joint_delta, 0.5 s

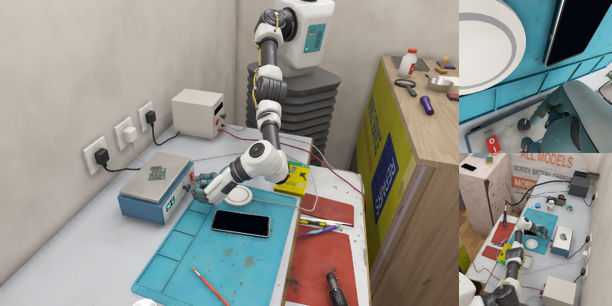R joints 59 28 18 -40 -82 -15, 425 -658 137, -84 -48 -24, 51 -58 -64, 10, tips 16 27 123, 16 62 124, 6 43 73, -10 40 65, -21 39 59. Torso joints 275. Camera 1041 -865 676, -74 38 -55, 45 89 1

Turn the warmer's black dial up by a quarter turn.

R494515473509536496507t499497501i499508502m500500501r500500501l500500501
